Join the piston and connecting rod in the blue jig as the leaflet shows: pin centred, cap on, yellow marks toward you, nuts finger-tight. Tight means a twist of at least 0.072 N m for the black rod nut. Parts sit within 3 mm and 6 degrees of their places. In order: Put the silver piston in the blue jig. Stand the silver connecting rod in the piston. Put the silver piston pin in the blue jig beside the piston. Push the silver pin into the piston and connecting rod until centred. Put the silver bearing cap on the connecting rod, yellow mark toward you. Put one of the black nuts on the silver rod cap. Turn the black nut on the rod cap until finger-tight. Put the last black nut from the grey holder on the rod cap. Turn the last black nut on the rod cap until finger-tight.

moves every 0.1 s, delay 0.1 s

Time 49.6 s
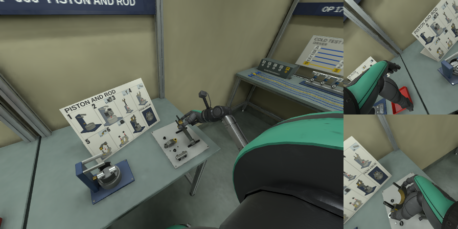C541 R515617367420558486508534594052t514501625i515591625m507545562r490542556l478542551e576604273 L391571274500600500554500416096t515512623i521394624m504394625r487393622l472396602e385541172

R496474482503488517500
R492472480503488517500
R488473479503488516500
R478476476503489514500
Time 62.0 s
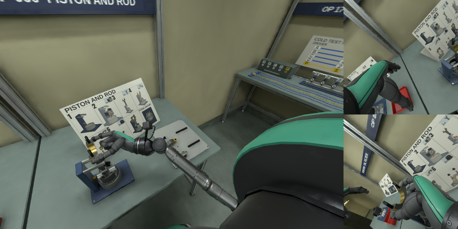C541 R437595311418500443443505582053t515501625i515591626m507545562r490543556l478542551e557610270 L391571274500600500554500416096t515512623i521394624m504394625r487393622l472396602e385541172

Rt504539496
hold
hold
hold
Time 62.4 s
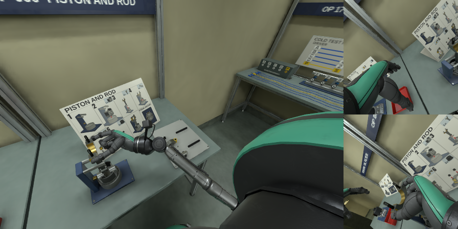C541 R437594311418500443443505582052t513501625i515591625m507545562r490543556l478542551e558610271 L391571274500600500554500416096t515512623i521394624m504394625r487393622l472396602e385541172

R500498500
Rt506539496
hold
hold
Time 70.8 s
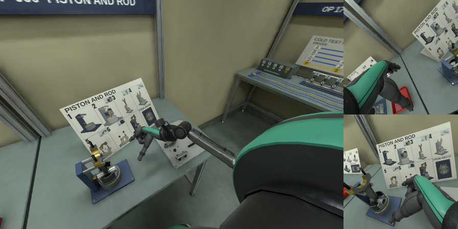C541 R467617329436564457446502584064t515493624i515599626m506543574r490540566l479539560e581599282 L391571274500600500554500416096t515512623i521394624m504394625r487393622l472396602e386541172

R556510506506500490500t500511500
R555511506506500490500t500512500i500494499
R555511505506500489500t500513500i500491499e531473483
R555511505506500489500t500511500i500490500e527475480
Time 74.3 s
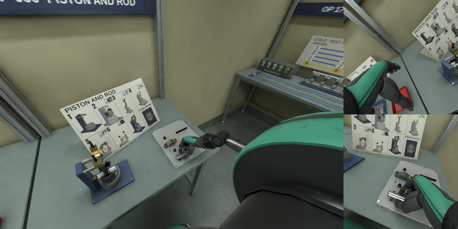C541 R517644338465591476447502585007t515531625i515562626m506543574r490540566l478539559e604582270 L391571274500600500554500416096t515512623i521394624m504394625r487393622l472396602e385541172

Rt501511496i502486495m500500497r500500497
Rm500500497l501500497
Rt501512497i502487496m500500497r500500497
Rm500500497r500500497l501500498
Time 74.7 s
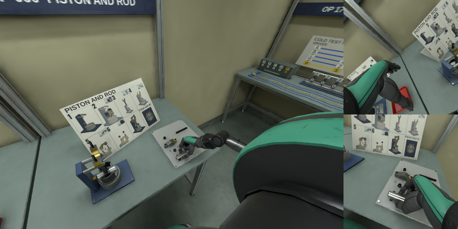C541 R517644338465591476447502585005t515532624i516560625m506544571r490540563l479539557e604582270 L391571274500600500554500416096t515512623i521394624m504394625r487393622l472396602e385541172

Rm500500497r500500497l500500498
Rt501512496m500500497r500500497l500500498
hold
Ri502487496m500500497r500501497l500501498
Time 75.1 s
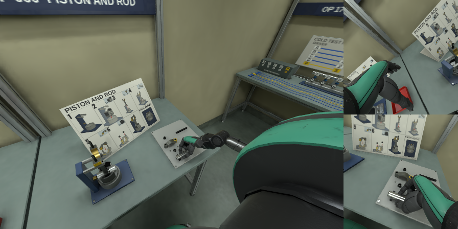C541 R517644338465591476447502585005t515532624i515560625m506544568r490540560l479539554e604582270 L391571274500600500554500416096t515512623i521394624m504394625r487393622l472396602e385541172

hold
R500498500m500500497l500501498
R500494500r499501498
R500487500
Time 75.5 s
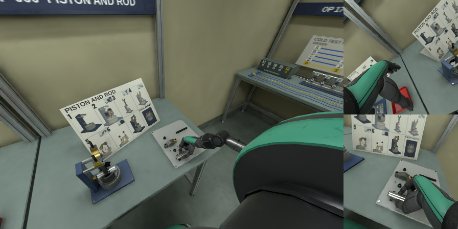C541 R517643338465591476447502585005t515532624i515560626m506544565r490541557l479541552e604582270 L391571274500600500554500416096t515512623i521394624m504394625r487393622l472396602e385541172

R499480500m500501498r500501499l500501499
R489479498
R472483495
R457489492
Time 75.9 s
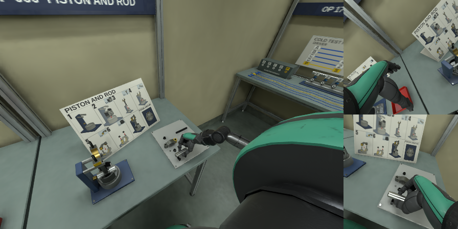C541 R514636338465591476447502585006t515532624i516560626m506545562r490542556l478542551e605581270 L391571274500600500554500416096t515512623i521394624m504394625r487393622l472396602e385541172

R449493490
R446496490
R445497489
R445497489
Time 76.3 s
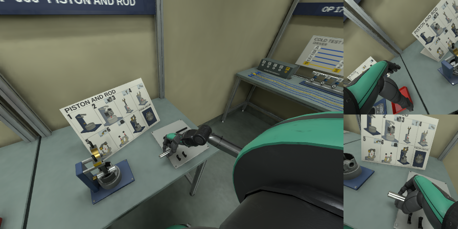C541 R494634334466591476447502585006t515532624i516560626m506545562r490542556l478542551e596590277 L391571274500600500554500416096t515512623i521394624m504394625r487393622l472396602e385541172

R445497489
R446497489
R448497488
R454498486
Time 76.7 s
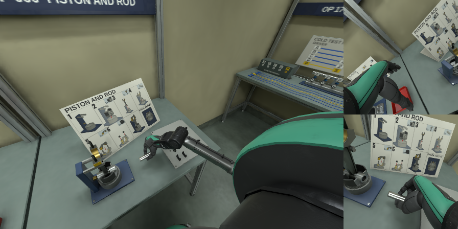C541 R472633330466591476447502585006t515532624i516560626m506545562r490542556l478542551e579601281 L391571274500600500554500416096t515512623i521394624m504394625r487393622l472396602e385541172

R461498484
R470499484
R478499486
R486499490
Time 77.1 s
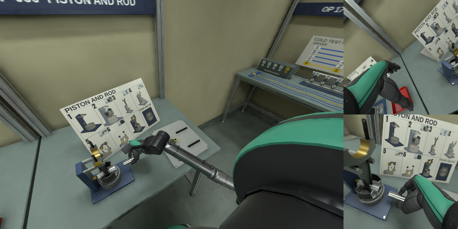C541 R457633324466591476447502585006t515532624i516560626m506545562r490542556l478542551e564606281 L391571274500600500554500416096t515512623i521394624m504394625r487393622l472396602e385541172

R492500494
R496500498
hold
R500499500
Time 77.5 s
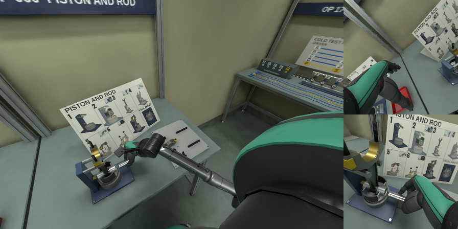C541 R454633322466591477447502585006t515532624i516560626m506545562r490542556l478542551e561608280 L391571274500600500554500416096t515512623i521394624m504394625r487393622l472396602e385541172

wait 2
R497499499500499501500
R494498498
R493498496
R493499496
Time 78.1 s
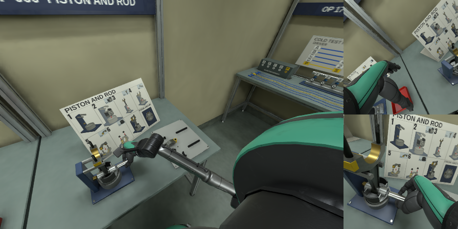C541 R452633321465591476446501584006t515532624i516560626m506545562r490542556l478542551e560608280 L391571274500600500554500416096t515512623i521394624m504394625r487393622l472396602e385541172

R493500495
R492499495
R492499494
R491499494
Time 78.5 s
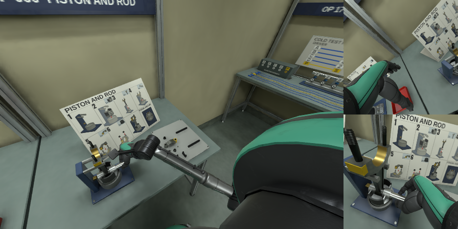C541 R449633319465591476446501584006t515532624i516560626m506545562r490542556l478542551e557608280 L391571274500600500554500416096t515512623i521394624m504394625r487393622l472396602e385541172

R492500494
R494499496
R497499498
R499499499
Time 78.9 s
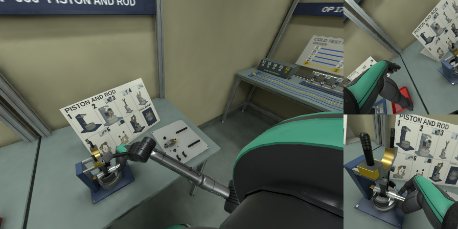C541 R446633317465591476446501584006t515532624i516560626m506545562r490542556l478542551e555609279 L391571274500600500554500416096t515512623i521394624m504394625r487393622l472396602e385541172

hold
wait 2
R500500500t501506499i501493498
Rt500501500i500499500
Rt500499500i500501500
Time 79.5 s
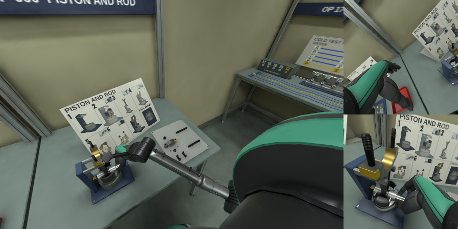C541 R446633317465591476446501584007t515531624i515560626m506545562r490542556l478542551e554609279 L391571274500600500554500416096t515512623i521394624m504394625r487393622l472396602e385541172

Rt500499500i500502500
Rt500498500i500502500
Rt500498500i499503500
Rt500493500i499507500m500499504r500499504l500499503
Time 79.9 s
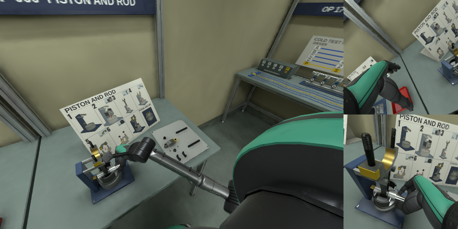C541 R446633317465591476446501584010t515529625i515563626m506545562r490542556l478542551e554609279 L391571274500600500554500416096t515512623i521394624m504394625r487393622l472396602e385541172

Rt500495500
Rt500497500m500499508r500499507l501498506
Rm500500504
Rr500499504l500500503
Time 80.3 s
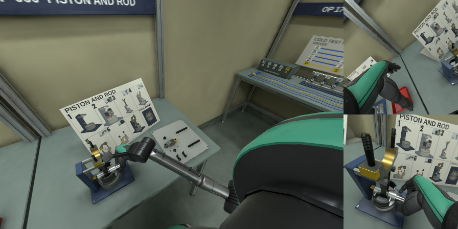C541 R446633317465591476446501584018t515524625i515570626m507543568r490541562l479540556e554609279 L391571274500600500554500416096t515512623i521394624m504394625r487393622l472396602e385541172

Rm500500502r500500502l500500502
Rr500500502l500500502
hold
Rm500500502
Rm500500502
R504500503m500500502
R513499508m500500502
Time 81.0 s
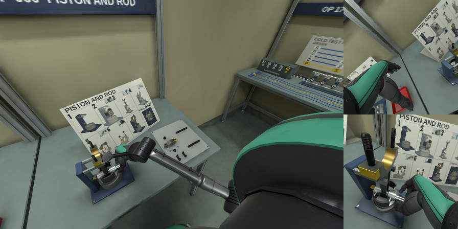C541 R446633317465591476446501584018t515524625i515570626m507543572r490540566l479539559e554609279 L391571274500600500554500416096t515512623i521394624m504394625r487393622l472396602e385541172

R520499513
R523499515
R521501509497499503500
R518501499493498509500
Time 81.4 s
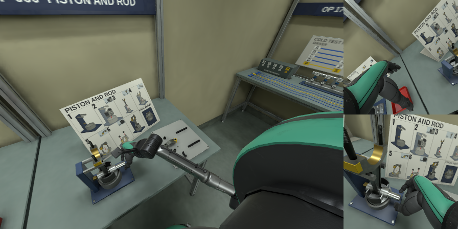C541 R453632322465591476446501584018t515524625i515570626m507543574r490540566l479539559e560608280 L391571274500600500554500416096t515512623i521394624m504394625r487393622l472396602e385541172

R512501491492498511500
R505499488494499509500
R498500489496499506500
R492500491
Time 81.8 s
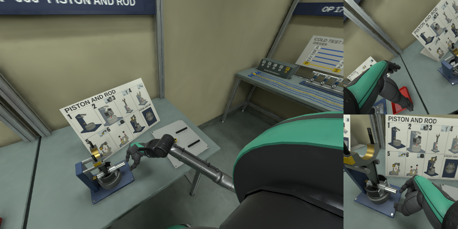C541 R457633319455583468444502583018t515524625i515570626m507543574r490540566l479539559e568606278 L391571274500600500554500416096t515512623i521394624m504394625r487393622l472396602e385541172

R489500492
R487499491
R488500492
R488500491i501499499
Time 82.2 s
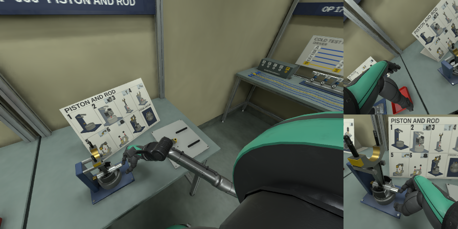C541 R454632316453582466444502583018t515524625i514570626m507543574r490540566l479539559e566607276 L391571274500600500554500416096t515512623i521394624m504394625r487393622l472396602e385541172

R490500493
R491499493
R493499495i501498500
R495499496
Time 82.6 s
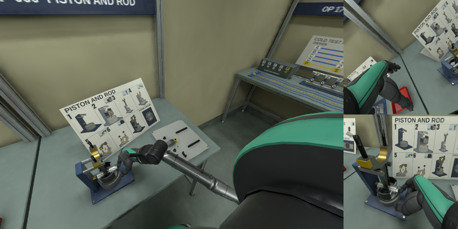C541 R450633313453582466444502583018t515524625i515571625m507543574r490540566l479539559e563609275 L391571274500600500554500416096t515512623i521394624m504394625r487393622l472396602e385541172

R496499497i501497500
R497499497
hold
Ri501497499
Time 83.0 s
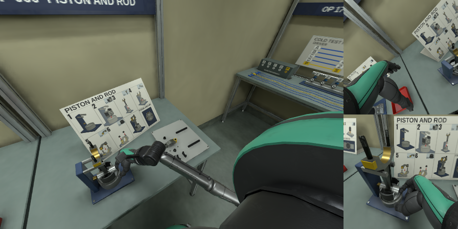C541 R448633312453582466444502583018t515524625i515570626m507543574r490540566l479539559e561609274 L391571274500600500554500416096t515512623i521394624m504394625r487393622l472396602e385541172

Ri501496499
hold
hold
R507499504
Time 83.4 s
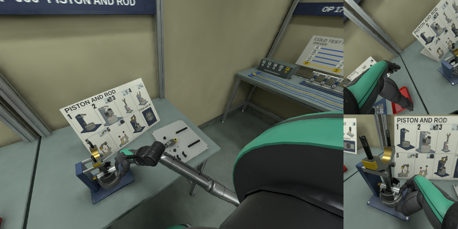C541 R448633312453582466444502583018t515524625i515570625m507543574r490540566l479539559e561609274 L391571274500600500554500416096t515512623i521394624m504394625r487393622l472396602e385541172

R515498511
R522494522498501503500i500499500
R524489529496502506500i499502501
R521488528495502507500
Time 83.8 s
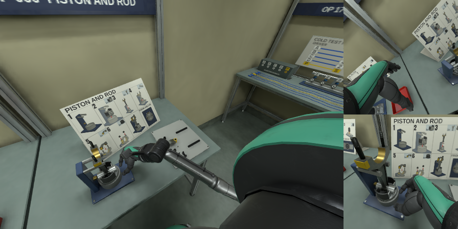C541 R453632316452581466444502583016t515524625i516567625m507543574r490540566l479539559e566608276 L391571274500600500554500416096t515512623i521394624m504394625r487393622l472396602e385541172

R516491521496501506500
R509495513497501504500
R504497507
hold
